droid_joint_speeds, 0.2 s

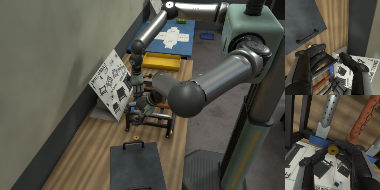R joints 94 6 -124 76 -58 11 45, 568 -46 111, 0 -1 -100, -45 89 0, 25, tips 0 -20 145, 23 13 145, 0 22 147, -23 14 145. L joints 97 59 -122 131 -46 -48 -44, 515 250 195, 62 0 -79, 78 -18 61, 36, tips 0 28 145, 23 -25 147, 0 -26 147, -23 -26 147. Torso joints 822. Base. Camera 286 985 933, 18 -76 -62, -97 -23 -1

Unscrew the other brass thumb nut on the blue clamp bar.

[0.06, -0.05, -0.15, 0.02, 0.12, 0.09, -1.99, 0.93, 0.000, 0.003, -0.005, 0.000, 0.000, 0.000, 0.000, 0.000, 0.000, 0.000, 0.000, 0.000, -0.02, -0.01, -0.01, -0.01, 0.03, -0.02, -0.02, 0.71, 0.000, 0.000, 0.000, 0.000, 0.000, 0.000, 0.000, 0.000, 0.000, 0.000, 0.000, 0.000, 0.009, 0.000, 0.000, 0.00]
